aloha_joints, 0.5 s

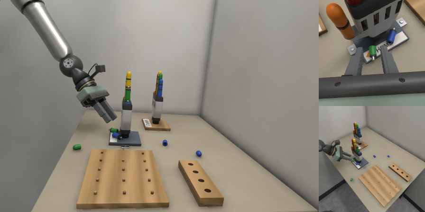R joints -71 50 -53 124 -144 4 27, 552 122 62, 64 -30 -71, -43 -90 0, 30. Torso joints 498. Base. Camera 577 -678 281, 17 96 -20, 98 -15 10
[-1.231, 0.868, -0.917, 2.160, -2.506, 0.065, 0.474, 0.28, 0.498, 0.000, 0.000, 0.000]

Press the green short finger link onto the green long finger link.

[-1.113, 0.912, -0.816, 2.110, -2.507, 0.125, 0.468, 0.28, 0.498, 0.000, 0.000, 0.000]
